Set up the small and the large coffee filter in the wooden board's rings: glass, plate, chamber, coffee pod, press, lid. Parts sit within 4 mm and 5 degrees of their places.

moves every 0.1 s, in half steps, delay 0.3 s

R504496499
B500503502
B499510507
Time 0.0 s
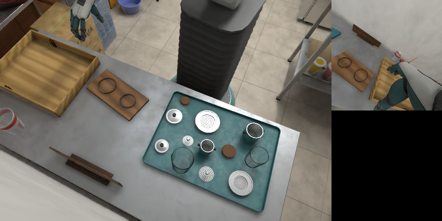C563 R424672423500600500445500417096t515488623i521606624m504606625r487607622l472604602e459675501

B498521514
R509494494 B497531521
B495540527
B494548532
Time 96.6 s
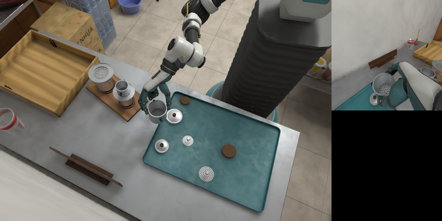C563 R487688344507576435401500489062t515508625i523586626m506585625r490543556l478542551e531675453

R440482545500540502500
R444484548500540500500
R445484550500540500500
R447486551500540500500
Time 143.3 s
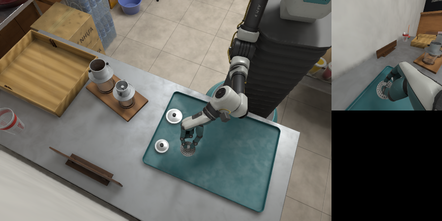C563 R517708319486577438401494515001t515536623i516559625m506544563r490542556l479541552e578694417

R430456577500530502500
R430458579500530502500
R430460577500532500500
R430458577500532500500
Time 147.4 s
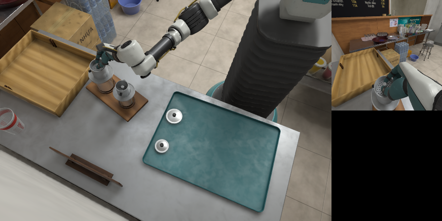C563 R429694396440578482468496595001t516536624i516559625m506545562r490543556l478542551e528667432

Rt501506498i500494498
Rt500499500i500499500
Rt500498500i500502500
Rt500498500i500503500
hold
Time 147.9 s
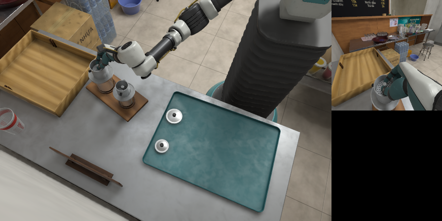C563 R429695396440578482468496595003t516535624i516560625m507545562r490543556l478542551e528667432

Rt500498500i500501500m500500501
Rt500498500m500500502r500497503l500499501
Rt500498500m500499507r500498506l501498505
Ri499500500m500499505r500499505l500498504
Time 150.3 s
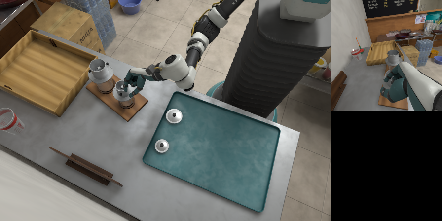C563 R467696360451573453430498571008t515531624i515563625m507544574r490540566l479539560e546686432

R572544434496474503500
R571548437496474503500
R567550439494476501500
R559552447496480501500
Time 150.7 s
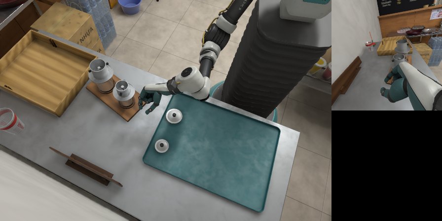C563 R482705346459571443418499557008t515531624i515563625m507544574r490540566l479539560e558692428

R548550456496482501500
R533546471496488501500
R521538483498494500500
R509522494
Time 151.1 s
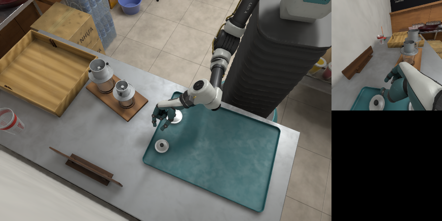C563 R495716333468569435410499544008t515531624i515563625m507544574r490540566l479539560e568695425

R504506499500498500500
hold
hold
hold
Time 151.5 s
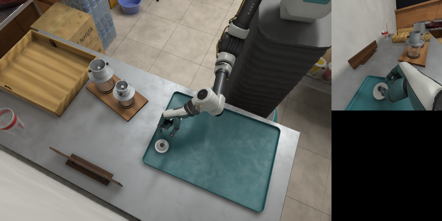C563 R498723330470568433408499540008t515531624i515563625m507544574r490540566l479539560e570695424

R496504491t500495500i500505500
R491516477500500498500
R490526471
R491530475t500498500
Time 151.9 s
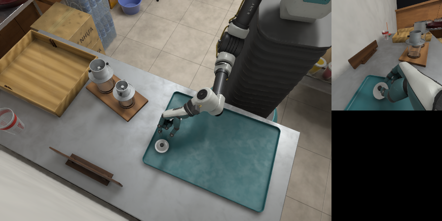C563 R497724329471568433408499540011t515528624i515565625m507544574r490540566l479539560e569695424

R495526485498500500500
R496518493
hold
hold
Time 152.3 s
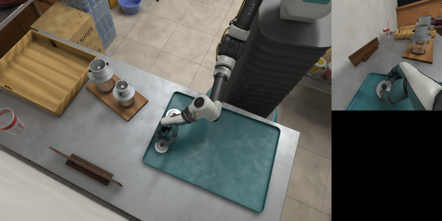C563 R495730324471568433408500540015t515526624i515568625m507544574r490540566l479539560e569692417

R502496502
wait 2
Rt500505500i500496500
hold
Rt500505500i500496500
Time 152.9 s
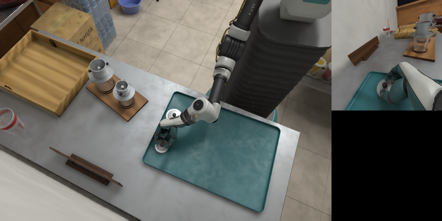C563 R495731324471568433408500540015t515525624i515568625m507544574r490540566l479539560e569692417

Rt500504500i500496500
Rt500504500i500496500
Rt500504500i500496500
Rt500502500
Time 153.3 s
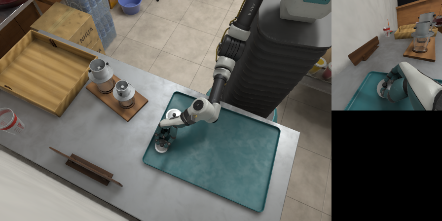C563 R495731324471568433408500540007t515531624i515563625m507544574r490540566l479539560e569692417

Rt500504499i501495499
Rt501510497i502490497m500500497r500500497l500500498
Rt501514495i502486495l501500497
R501484504500502500500i502487495m500500497r500500497
R498464509t501514495i502486495m500500497r500500497l501501498
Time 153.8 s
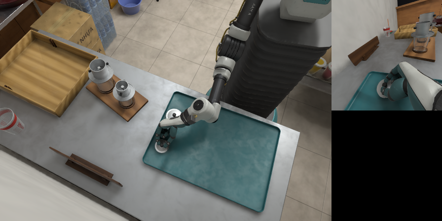C563 R495731324471568433408500540003t515534624i516560626m507544573r490540565l478539559e569692417

R490442522500506500500m500500497r500500497l501500498
R481424538500510500500m500500497r500500497l500500498
R474416554500514500500
R468418566500516500500t501514496m500500497r500501497l500500498
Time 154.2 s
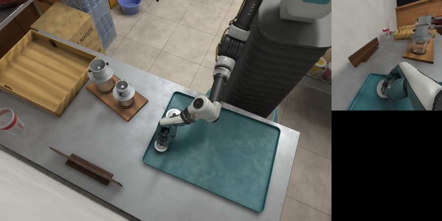C563 R494724327469568434409500542003t515534624i516560625m507544569r490540561l479540555e568692419

R466424572500518500500
R462428577500520502500m500500497l500501498
R461430577502522502500
R461434579502522500500m500501498r499501499l500501498
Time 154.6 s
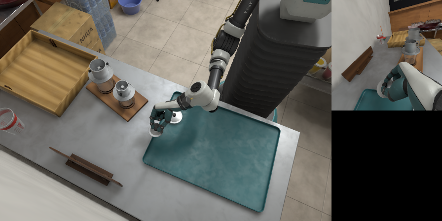C563 R486708340462568437415501552003t515534624i516559625m507544566r490541558l479540553e562693426

R459436582500522500500
R458440584500522500500
R456444586500522502500r500501499l500501500
R456446586500524502500
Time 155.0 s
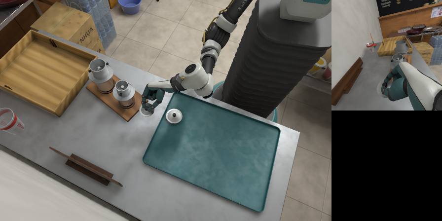C563 R479697354454568443423500563003t515534624i516559625m507545563r490542557l478541551e551690435

R460456584500522500500
R462470575502520500500
R470490561502516500500
R480510541500512500500
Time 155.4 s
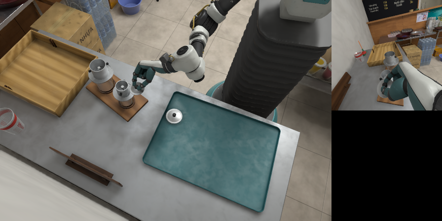C563 R469687372445568451433500575003t515534624i516559625m507545563r490542556l478542551e537682448

R490518522500508500500
hold
hold
hold
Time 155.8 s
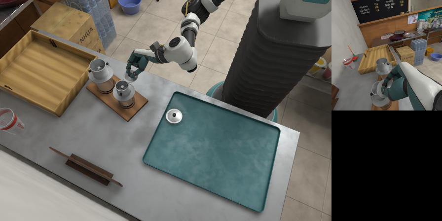C563 R464688382441568456440500580003t515534624i516559625m507545563r490542556l478542551e532676455

hold
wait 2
R502498500
hold
hold
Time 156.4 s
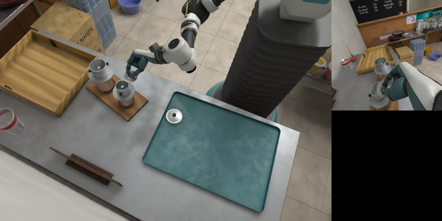C563 R464689382441568457441500580003t515534624i516559625m507545563r490542556l478542551e532676455

hold
R490498490
R475498478
R465504470
R464508473
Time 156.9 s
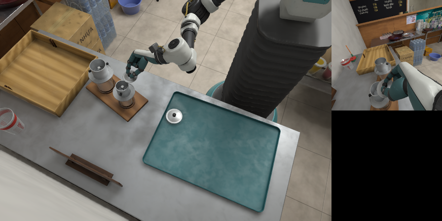C563 R462689381441568457441500580003t515534624i516559625m507545563r490542556l478542551e532677454

R473514479
R485514489
R497512496
R500506500
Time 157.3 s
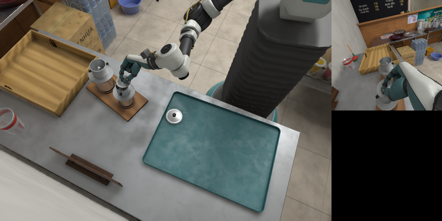C563 R456691376441568457441500580003t515534624i516559625m507545563r490542556l478542551e534679445

R502502502
R502502502
R502506502
R502508502
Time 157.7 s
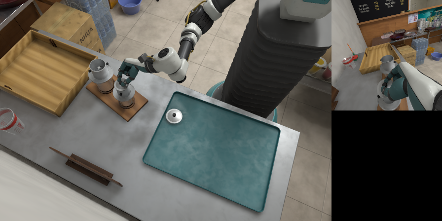C563 R455694375441568457441500580003t515534624i516559625m507545563r490542556l478542551e535680444

R502506502
hold
hold
R504496499
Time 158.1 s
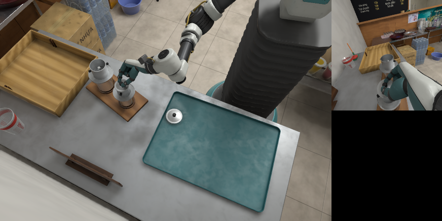C563 R455696375441568457441500580003t515534624i516559625m507545563r490542556l478542551e536680444

hold
Rt501507498i501493498
Rt501500500i500499500
Rt500498500i500502500
Rt500496500i500504500
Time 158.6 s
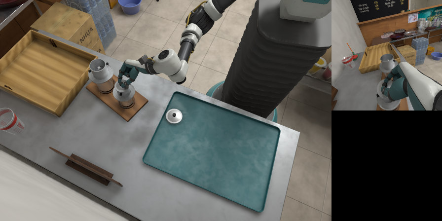C563 R455696375441568457441500580003t515534624i516560625m507545563r490542556l478542551e536680444

Rt500493500i500507500m500500502r500499502l500499501
Rm500501504r500497503l501498505
Rm499500505r500499506l500499503
Rt499499500m499500506r500499504l501498503
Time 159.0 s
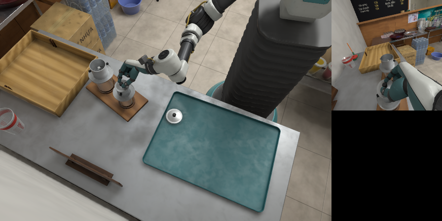C563 R455696375441568457441500580010t516529624i516564625m507545564r490542557l478542551e536680444

Rl501498503
Rr500500502
Rm500500502r500500502
Rr500500502l500500502
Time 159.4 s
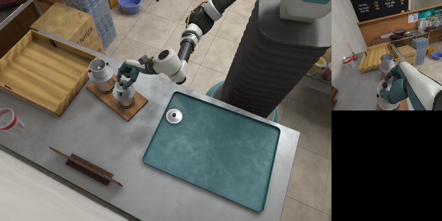C563 R455696375441568457441500580016t515526625i516568626m506545570r490540562l479539556e536680444

Rr500500502
R505494503m500499501r500500502
R522482506500496500500l500501501
R545474509500492500500m500499501
R574486503502484500500m500500501
R597510495502478498500m500500501
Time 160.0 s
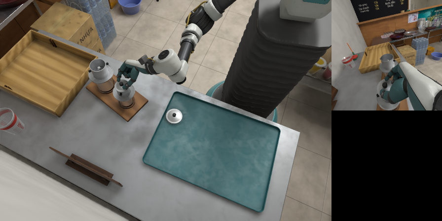C563 R456695376442568456440500580015t515526625i516568626m506544573r490540566l479538559e536680446

R605534487502474498500
R602548481504472497500
R598558478504472497500
R593560477502472498500
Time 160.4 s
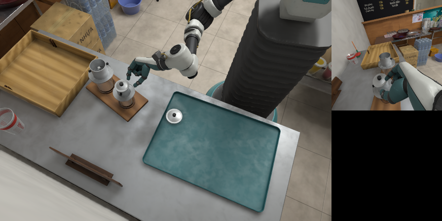C563 R474696375449569449430500571015t515526625i516568626m506544574r490540566l478539560e540684455

R591564476502472498500
R589564476502474498500
R583558477502476500500
R571552479502478500500
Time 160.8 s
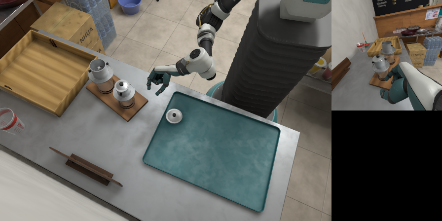C563 R493709370460571442417499556015t515526625i516568626m506544574r490540566l478539560e555695458

R558540482502482500500
R542532487502486498500
R525518493
hold
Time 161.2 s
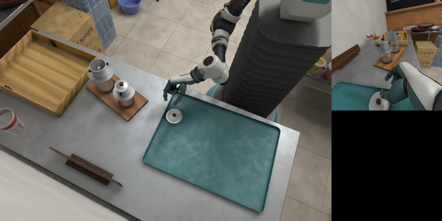C563 R507719366469572438410499544015t515526625i516568626m506544574r490540566l478539560e570700459

R502496500
hold
hold
R495506487
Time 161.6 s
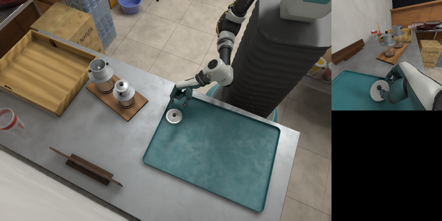C563 R511723365473573437408500540015t515526625i516568626m506544574r490540566l478539560e573701460

R489518476
R488528470
R491532473
R494528483
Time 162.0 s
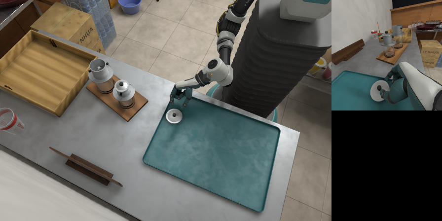C563 R511724363473573437408500540015t515526625i516568626m506544574r490540566l478539560e573701457

R498520490
R499510496
hold
hold
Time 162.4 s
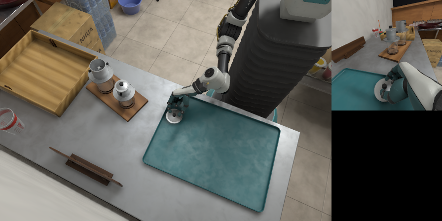C563 R508730359473573437408500540015t515526625i516568626m506544574r490540566l478539560e574702453

hold
Rt500506500i499495500
hold
Rt500505500i500494500
Rt500505500i501494500
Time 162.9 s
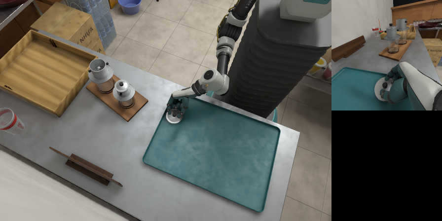C563 R508731358473573437408500540013t515527625i515567626m506544574r490540566l478539560e573702453

Rt500505500i501494500
Rt500505500i500498500
Rt500504499i501495499
Rt500508497i501489496m500500498r500500498l501500498
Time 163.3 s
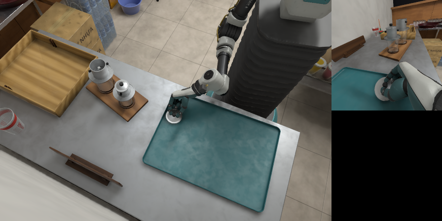C563 R508731358473573437408500540005t515533625i516561626m506544574r490540566l478539560e573702453

Rt501513495i503484494m500500497r500500497
Rt501510496i502488496m500500497r500500497l501500497
R500486502t500507498i501494498m500500497r500500497
R496468503m500500497r500500497l500500498
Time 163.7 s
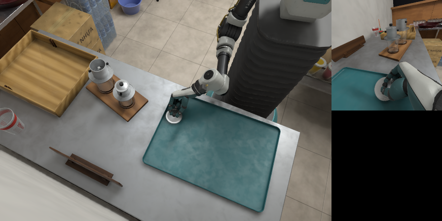C563 R508731358473573437408500540003t515533625i516559626m506544572r490540564l479539558e573702453

R486444509500506500500m500500497r500500497l500500498
R473426518500512500500m500500497l500500498
R458414525500516502500
R449414531500520500500m500500498r500501499l500501499
